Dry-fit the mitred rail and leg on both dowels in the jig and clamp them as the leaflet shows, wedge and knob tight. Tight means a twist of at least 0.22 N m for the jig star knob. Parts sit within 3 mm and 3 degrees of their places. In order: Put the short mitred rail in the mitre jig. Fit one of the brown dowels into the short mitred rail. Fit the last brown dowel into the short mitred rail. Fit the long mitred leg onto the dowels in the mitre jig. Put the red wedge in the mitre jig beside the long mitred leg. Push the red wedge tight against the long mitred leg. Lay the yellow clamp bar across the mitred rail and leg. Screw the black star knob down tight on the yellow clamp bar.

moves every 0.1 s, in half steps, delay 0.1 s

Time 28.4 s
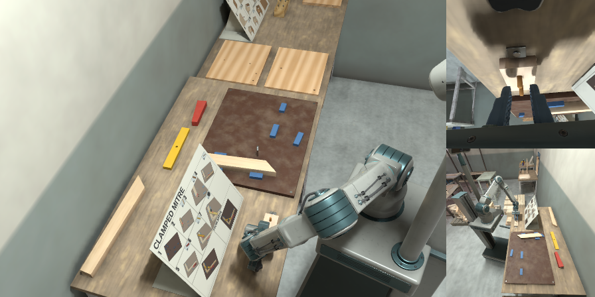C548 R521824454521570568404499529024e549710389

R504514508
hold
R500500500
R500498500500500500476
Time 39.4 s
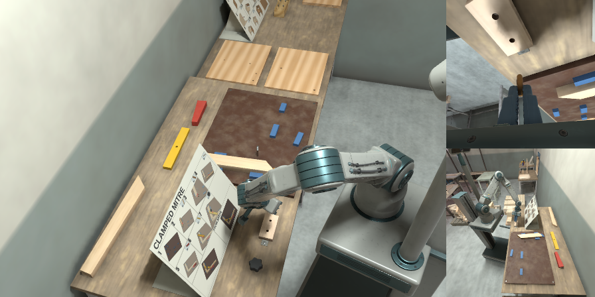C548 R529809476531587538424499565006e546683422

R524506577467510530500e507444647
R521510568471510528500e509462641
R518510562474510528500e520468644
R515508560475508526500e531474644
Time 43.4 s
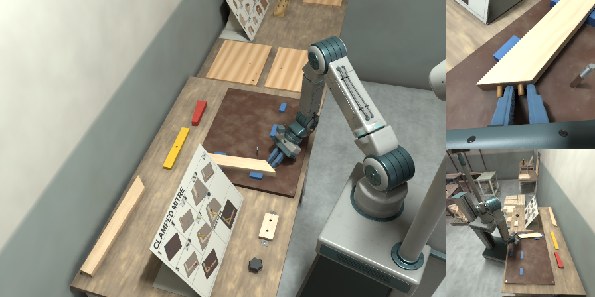C548 R529827527439571465450499586016e569700527

R506494502
R518486510
R529472519
R530454523
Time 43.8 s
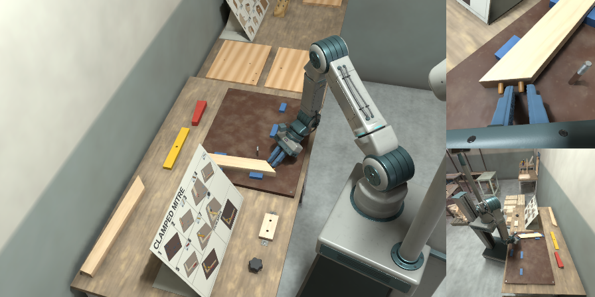C548 R532824529439571465449499586016e571698526

R510442535
R481438557
R462448564
R458466556
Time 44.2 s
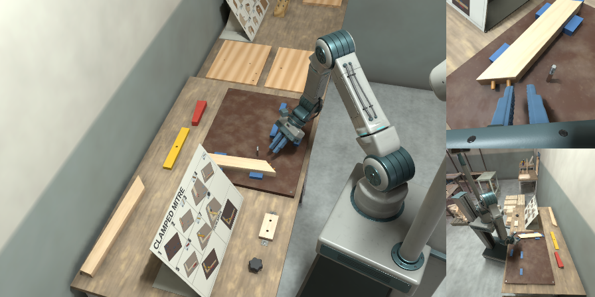C548 R530812539439572465450499586016e572691522

R469484534
R484494516
hold
hold
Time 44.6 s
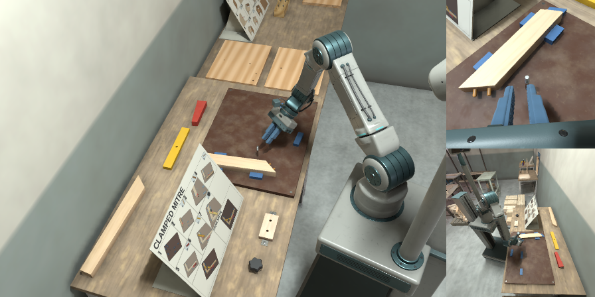C548 R526810544439572465450499586016e571692522

hold
B503500503
B513500512
B527501524
R494502500 B541501537
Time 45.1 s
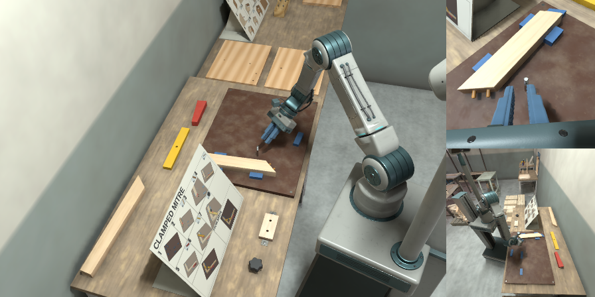C548 R522809544440571464448499585016e564692523

B551502546
B558503552
R499500499 B562503557
B563503555
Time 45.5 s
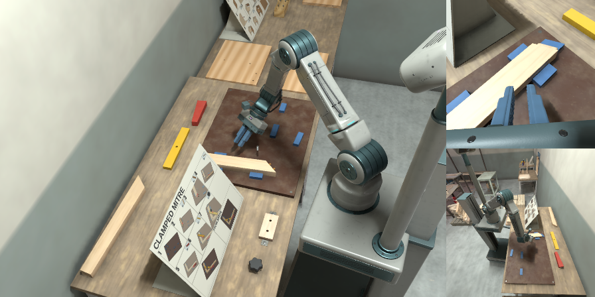C548 R489810539446571456436499577016e532692524

B560503552
B552502547
B542502537
B530501526
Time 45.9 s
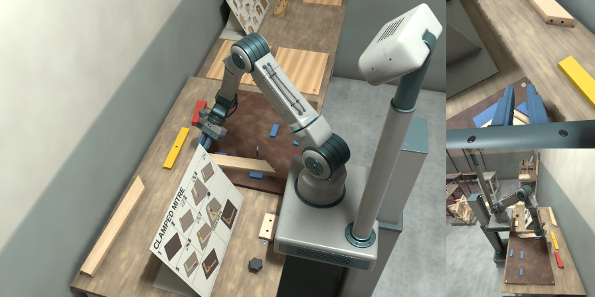C548 R454810529453572448426499567016e502692521

B516501513
R504498502
hold
hold
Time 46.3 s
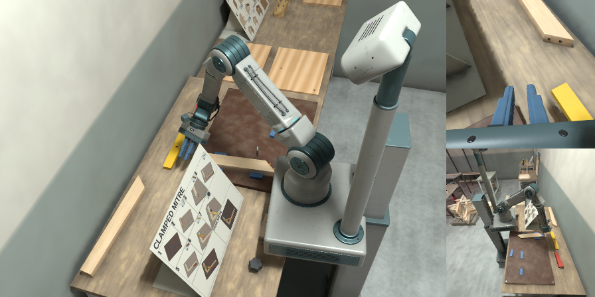C548 R447810526455572447423499564016e497692521

hold
hold
hold
R483502480503498498540 B500500500
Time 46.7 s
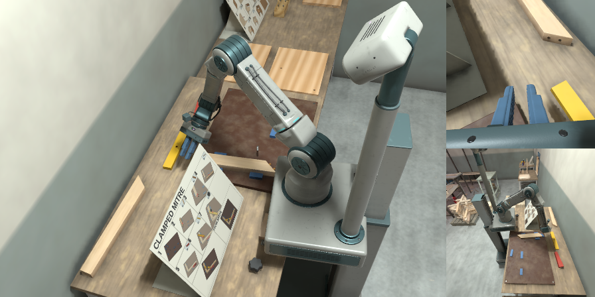C548 R447810526455571447423499564016e497692521

R463506457506496494540
R443508429509494492540
R431510417515492489530
R424510410518490487500
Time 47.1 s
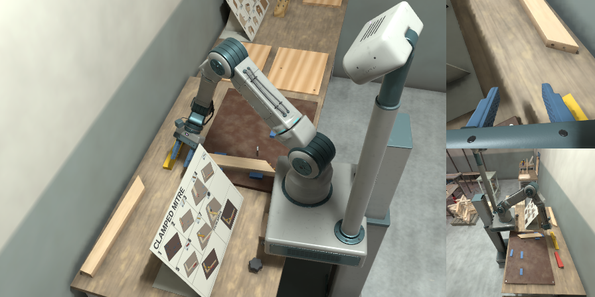C548 R438811516459576449421499562077e491691511

R422510409521490485500
R422508409525488483500
R421508412527486482500
R419510413529486483500
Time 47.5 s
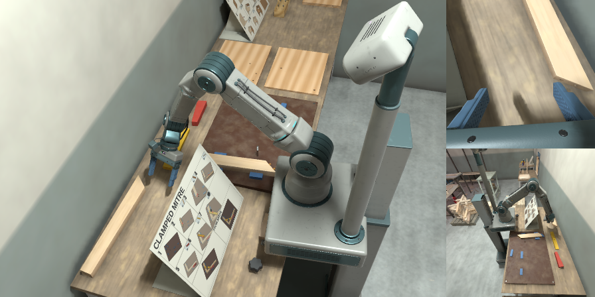C548 R422813497473587460416499555086e480692490

R420512415531484482500
R418512416536484482500
R420514419538482482500
R427518427538484485500
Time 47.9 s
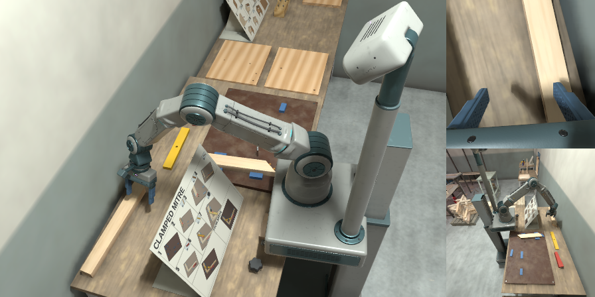C548 R404815479489597479410499544086e471703463

R437522439534486487500
R455528459524490490500
R474530476513494495500
R489520493506496499500
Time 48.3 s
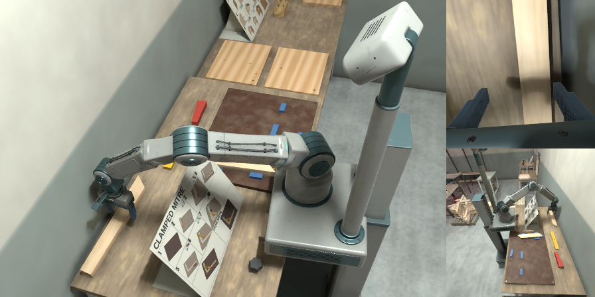C548 R392820467499600500406499535086e466718449

hold
hold
hold
hold
R498516504
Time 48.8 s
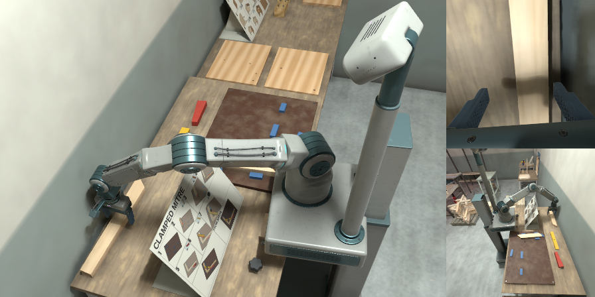C548 R391822467499600502406499534086e466719448

R494530506
R494538506
R497530502
R500518500
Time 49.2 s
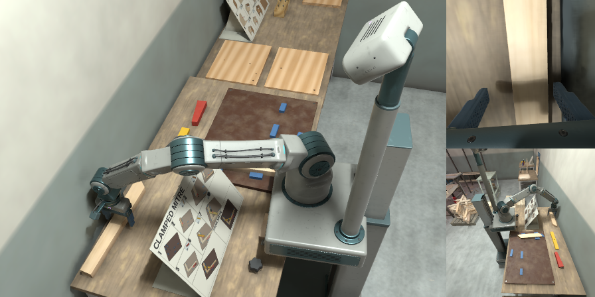C548 R390828468499600502406499534086e464724450

hold
hold
R500500500500502500460
R500500500500502500460
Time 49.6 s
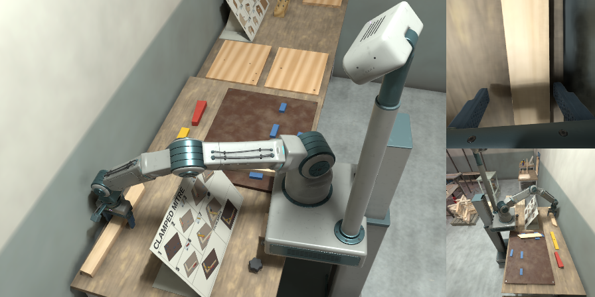C548 R390829468499600502406499534084e464725450

R502500499499500498460
R502500499500500500490
R500498500500500500490
R500486500500500500490
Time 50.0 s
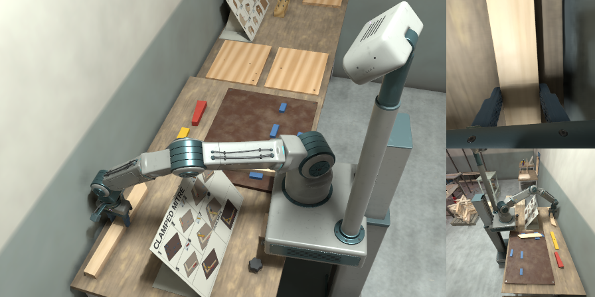C548 R390829468499600502406499535048e464725450

R500470500
R500454500
R500450500
R500466500
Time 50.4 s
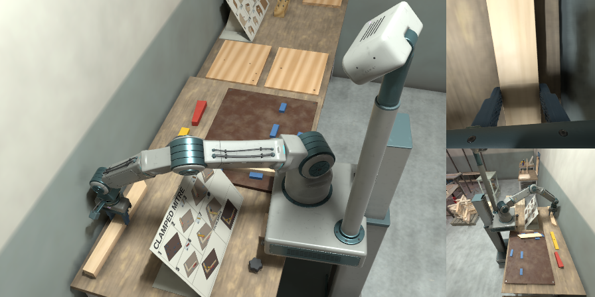C548 R390823468499600502406499535048e465720449

hold
hold
hold
R510476513498492501500e506480499
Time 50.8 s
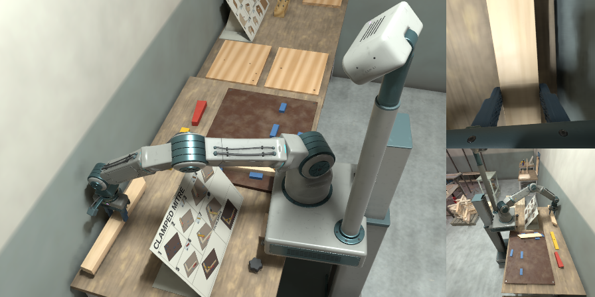C548 R390820468499600502406499535048e466719449

R522456529498484501500e515456505
R543444558500486500500e521434520
R560448583502490499500
R569454599500494500500
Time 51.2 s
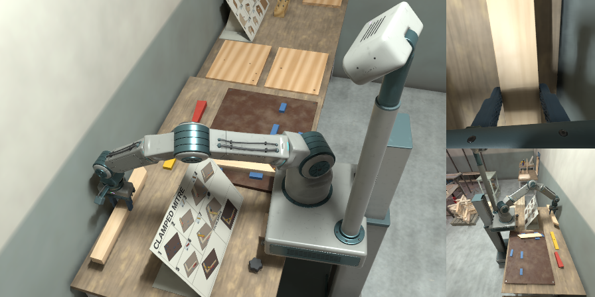C548 R398811479499600501403499525048e470707453

R572460604500496500500
R574466607
R572470608
R571472609
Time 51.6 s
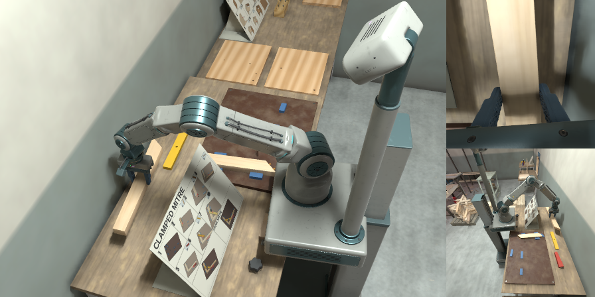C548 R414804501499600501403499523048e476694464

R570474608500498500500
R569476610
R565478612500496500500
R562478614500494500500
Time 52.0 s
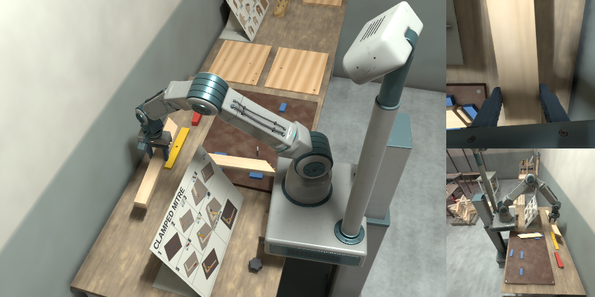C548 R428799525499600501402498521048e481687477

R560478615502492499500
R558476616502490499500
R557476617500484500500
R558478616500474500500
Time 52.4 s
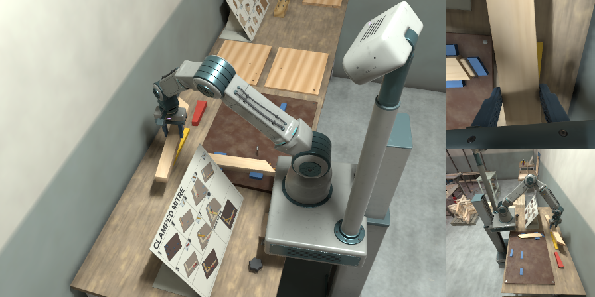C548 R441795549499600501401499512048e486686492

R559478614500468500500
R563480600500460500500
R566484586502454499500
R566488566502450499500
